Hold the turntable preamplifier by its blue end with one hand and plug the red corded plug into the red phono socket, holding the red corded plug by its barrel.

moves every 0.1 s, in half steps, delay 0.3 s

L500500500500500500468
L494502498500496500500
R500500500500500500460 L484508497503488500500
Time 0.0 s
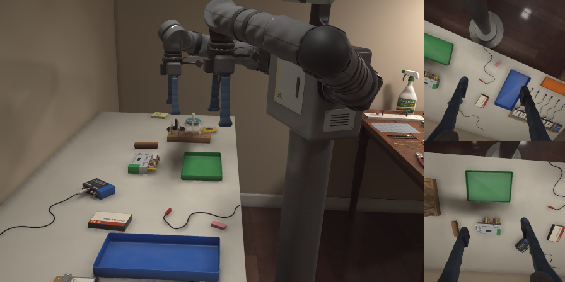C520 R463598611500600500520500402124e479550691 L503577518500600500520500402124e549522450

R501504493500504500460 L471516494503476500500
R502510483500512500460 L455522490506464500500
R502520467500524500460 L448526487506456500500
R501528453500536500460 L444526486507454498500
R502536443500542500500 L444528486507454498500
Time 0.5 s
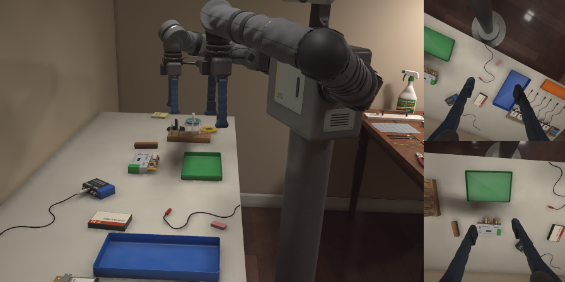C520 R464599609500600500516500401061e479550690 L497580517500600502535502406092e548524450

R501538438500546500500 L442528487507454498500
R501540438500546500500 L442528487506452500500
R501538438499546502500 L444528488506452500500
R503540439499546502500 L442528487506454500500
R501538438499546502500 L442528487507454501500
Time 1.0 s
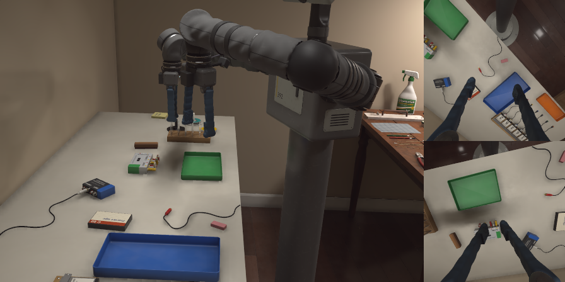C520 R464607597500600501484501401028e472555679 L485586514501600507566505425092e544530451

R501538438498546499500 L444528486507454501500
R501538438500546500500e483544440 L444528486507454501500
R503538439499546502500 L444528486506454500500
R504538437499546502500 L442528487506454500500
R503538439499546502500 L442528487506454500500
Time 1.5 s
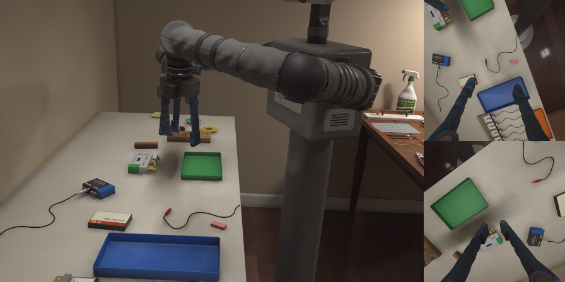C520 R464614584501600500454501411028e467563667 L474591512498599512586508449092e539536452

R503540439500546500500 L442526487506452500500
R501538438500546500500 L442528487506452500500
R501540438499546502500 L442528487507452501500
R501538438499546502500e497524445 L444528486507454501500
R504538437499546502500e497512445 L444528486507454501500
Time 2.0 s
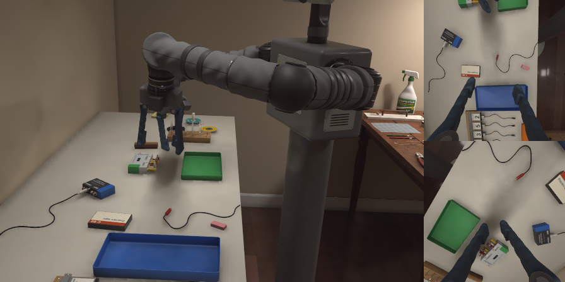C520 R465623570501600501424501435028e465572653 L460598509495599515599508486092e535541454

R501538438499546502500e497510445 L442528487506454500500
R501538438499546502500e502516443 L441528486506454500500
R501538438497546500500e503516444 L441528486506454500500
R503538439497546500500e503514444 L442528487506454500500
R503538439499546502500e504508443 L442528487506452500500
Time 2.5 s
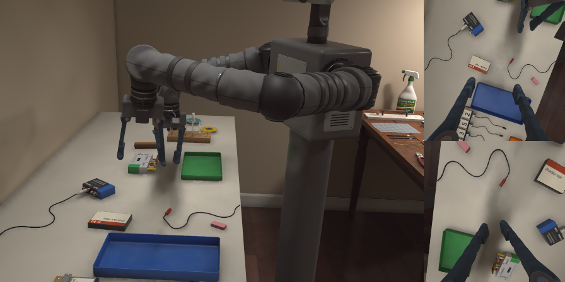C520 R465631557500600501408500462028e465576640 L449604506490598517598507518092e530547458

R503540439500546500500e509514441 L442526487506452500500
R501538438500546500500e510514440 L442526484507452501500
R503538439499546502500e511514441 L442528484507454501500
R503538439499546502500e514516444 L444528486506454500500
R504538437499546502500e516512442 L444528486506454500500
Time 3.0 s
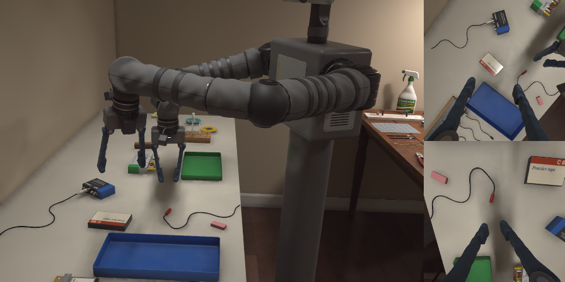C520 R465639544501600501400501496028e466578627 L436609503485597518586503552092e524552463

R502534443499542502500e515510446 L448524487504458501500
R501528453499534502500 L457520489504466501500
R499516470499522502500 L471514494502478501500
R500510484 L486506498500488500500
hold
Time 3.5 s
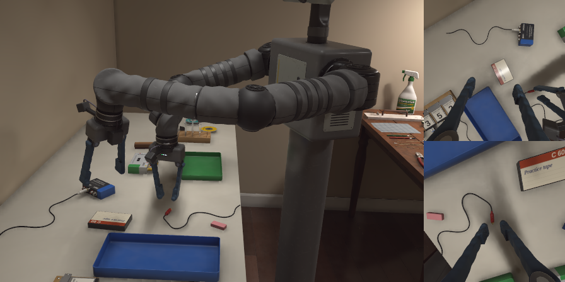C520 R466647531500600501404500528028e469580614 L425615500481597517565500576092e519556470

R501500498
L500500500
hold
hold
R500506500
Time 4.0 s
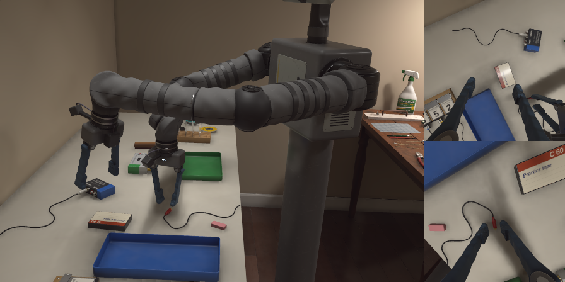C520 R466648529500600500405500533028e470581613 L423616499480597516561500580092e518557472

R500514500
R501526498
R501532498500502500500e504510498
R501538498e503506497
R500536497e503506497
R500532497
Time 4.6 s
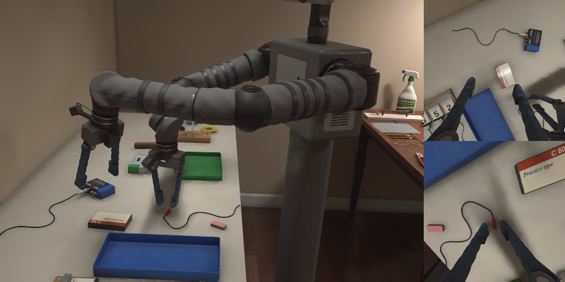C520 R466651529500600500405500533028e471583612 L423616499480597516561500580092e518557472

R501524498
R500514500
hold
hold
R500506500500500500490
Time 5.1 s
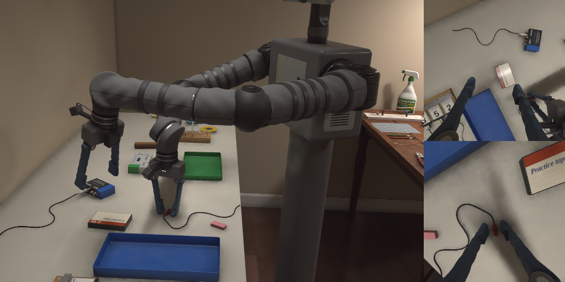C520 R466657529500600500406500533028e471584612 L423616499480597516561500580092e518557472

R500506500500500500490
R500506500500500500490
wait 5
R499504502500500500481
hold
hold
hold
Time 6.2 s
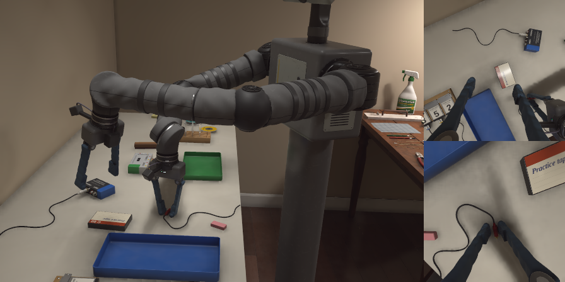C520 R466658529500600500406500533018e472585612 L423616499480597516561500580092e518557472

hold
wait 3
R500496500
R500486500
R499470504497502500500 L498504509
R495456512494502500500 L495514527
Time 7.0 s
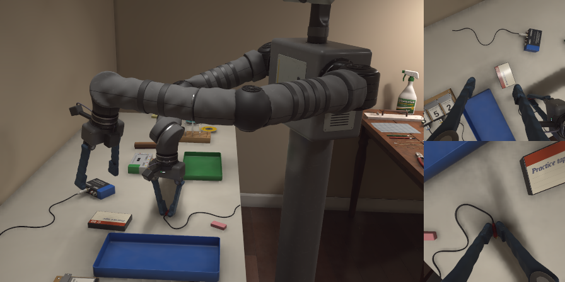C520 R466658529500600500406500533009e472585612 L423616499480597516561500580092e518557472

R489452531487506500500 L493526554
R481456552479508497500 L489540580
R477464573471512496500 L487548597
R472468584466514497500 L485552606
R471472589463516497500 L484552608
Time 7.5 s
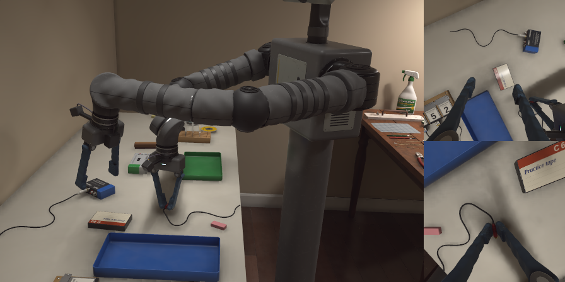C520 R465650533500600493407502536009e468582621 L422619507480597516561500580092e516559475

R470472590461516496500 L485552606
R468474592461516496500 L485552609
R468474592463516497500e557536655 L486552607
R471476591462514499500 L485552609
R471476591462514499500 L484552608
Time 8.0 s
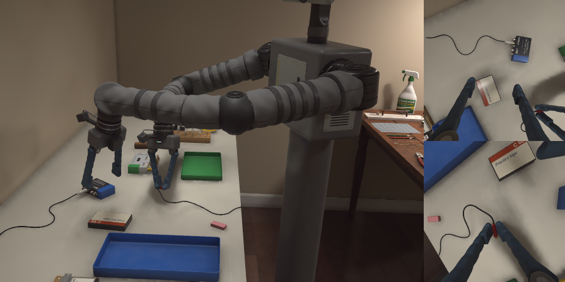C520 R459644550500595469411514543009e471589656 L419630528480597516561500580092e509565489

R472480584464514498500 L486548599
R475482568471512496500 L489540580
R484488547480508499500 L494526553
L498514527
L498504509
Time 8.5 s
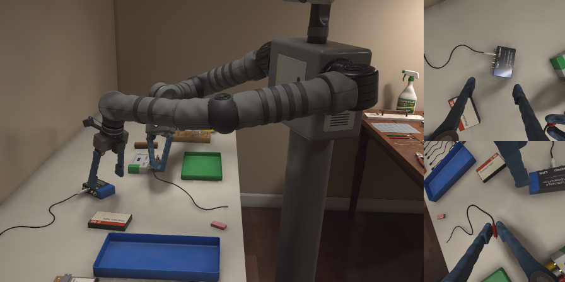C520 R453639569496583445416528547009e486594685 L415641550480597516561500579092e504570508

L499500502
hold
hold
L498506499
L498514499
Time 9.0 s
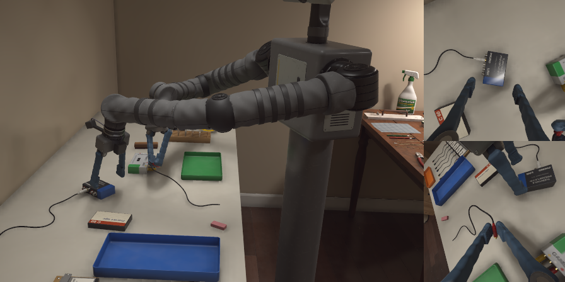C520 R451637573495579439418531547009e489593689 L415643555480597516561500580092e504571512

L497524500
L497530500
L496536499
L497538500
L496538499
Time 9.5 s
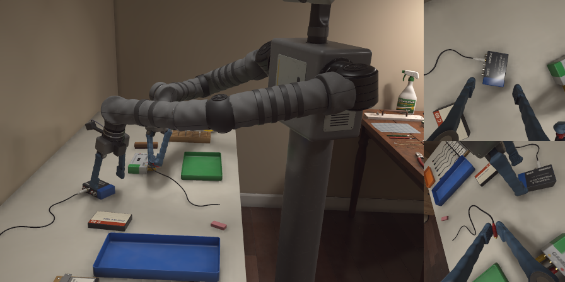C520 R451637573495579440418531547009e489593689 L414646555480597516561500580092e504573513

L497536497
L497530500
L498524499
hold
hold
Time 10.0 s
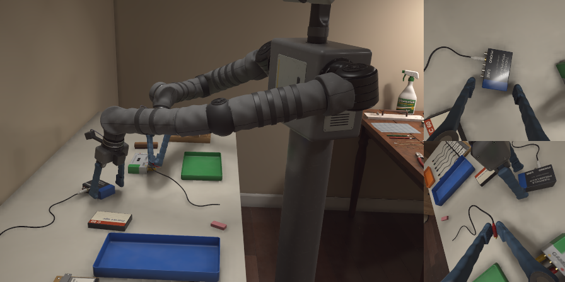C520 R451637573495580440418531547009e489593689 L414654555480597516561500579092e505577518

hold
L500500500500500500460
L500500500500500500460
L500500500500500500460
hold
hold
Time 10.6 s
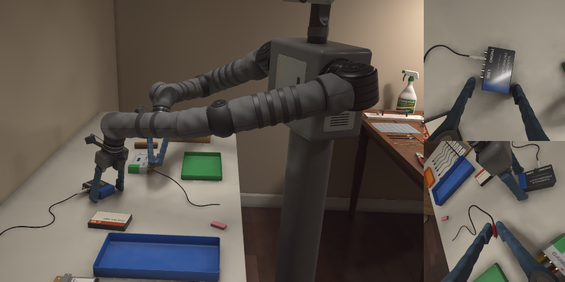C520 R451637573495579440418531547009e489593689 L414656555480597516561500580092e505577519

L500500500500500500460
L500500500500500500490
L500500500500500500490
R497500500 L500498500500498500490
R487498502496502499500 L500488500
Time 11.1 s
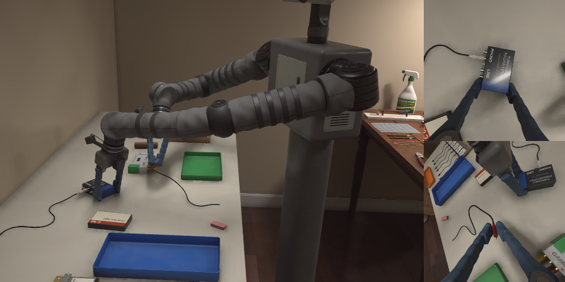C520 R451637573495580440418531547009e489593689 L414656555480597516561500579059e505577519

R473496503490504499500 L498474499499500502500
R454494508483508498500 L497458500499504504500e498488475
R438492510477510499500 L494450500496510507500
R429492512474510499500 L490454499491518513500
R426490512473512501500 L484462500486528519500
R426488512473512501500 L481472497482532524500
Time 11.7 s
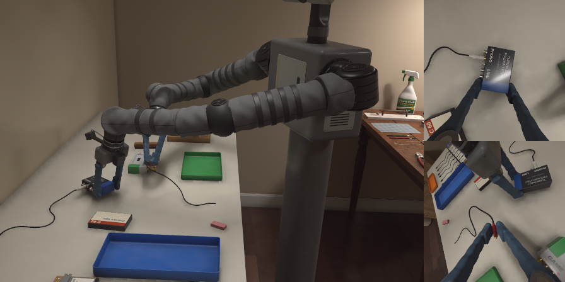C520 R445637574494574433420536548009e490595690 L413651555478596515562502579059e505576515

R424488511474512499500 L479474497482534524500
R424488511473512498500 L479478497481534526500
R424490511473512498500 L479480500481534526500
R426490512472512499500 L480484499481534526500
R426488512473512501500 L480486499481534526500
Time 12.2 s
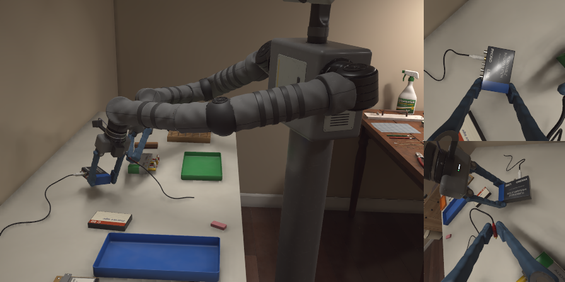C520 R427634577488559420425547545009e493599690 L409643554464593509577524559059e505573509

R426490512474512499500 L480488499481536526500
R426490512474512499500 L479488500481536526500
R426490512474512499500 L479488500481534526500
R424488514474512499500 L479490500482534524500
R426488512474514499500 L480494499482534524500
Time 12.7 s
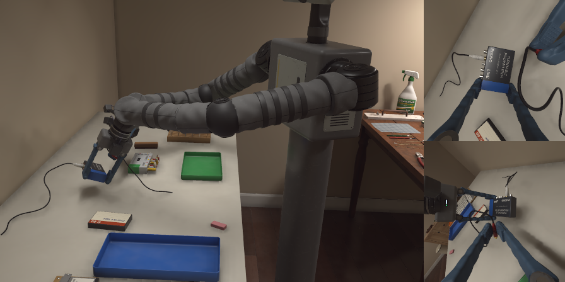C520 R412632579483543412428556541009e493604684 L405641554450587506582545535059e506572504

R426488512473514498500 L480496499481534526500
R427490511474512499500 L482498500482534527500
R431490512474512499500 L480500499482534527500
R451494508 L484510500484530521500
R473498503490506499500 L487520500488522516500
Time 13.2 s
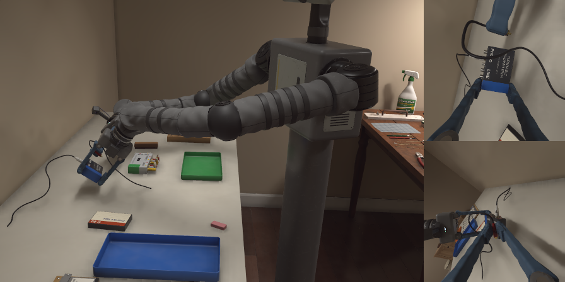C520 R396629582475526407433565536009e490609674 L400640554437577509577563506059e507573499

R478502494493504499500 L493526502
R473508485492504501500 L497526500499506504500
R474514469492504501500 L500518500499502502500
R482522460
R491522458 L500502500500500500500
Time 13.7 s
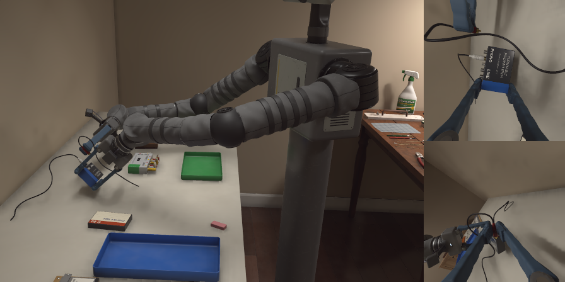C520 R388629582471516406434568532009e487610666 L398644554430570513570571489059e508577498

R496518465
R499512480
R501506490
hold
hold
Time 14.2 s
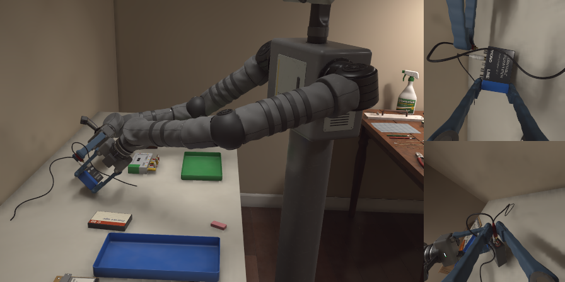C520 R385633575470514406435569531009e485611658 L398645554430571513570571489059e509578498

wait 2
R503506500 L500504500
R504510501 L500508500
R507514501 L502512501
R507514501500502500500 L502512501
R508514499 L500508500
R507514498
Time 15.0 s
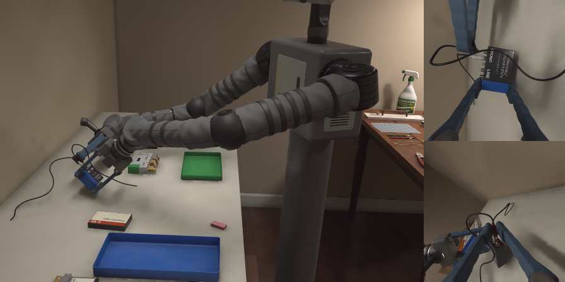C520 R386634575470514406435569531009e485611658 L398646554430571513570571489059e509579498

R508514499
R508512499
R508510499
R511512499 L500498500
R514516496500500500500
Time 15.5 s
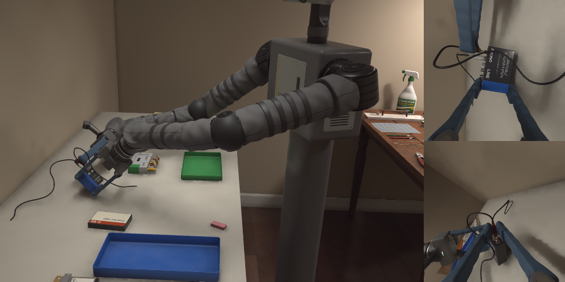C520 R388637574469514406435569532009e487613659 L398647554430571513570571489059e509579499

R517518496500500500500
R514520496
R513518498501500498500
hold
hold
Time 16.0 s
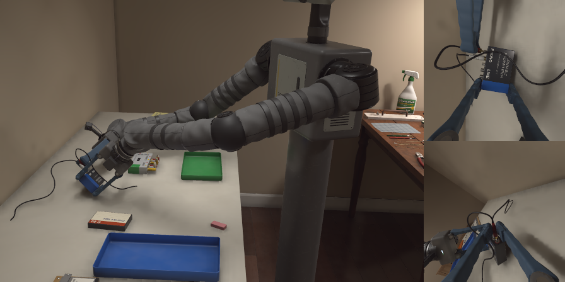C520 R389639574468514406435569532009e489615659 L399648554431571513570570487059e509579498

R504506498
hold
hold
R507508498
R510512498500498497500
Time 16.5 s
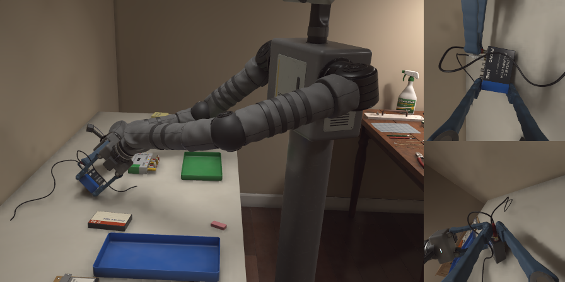C520 R390639574468513406435569532009e489616660 L399648554431571513570570487059e509579498

R513516498
R517520496
R517520496501500496500
hold
hold
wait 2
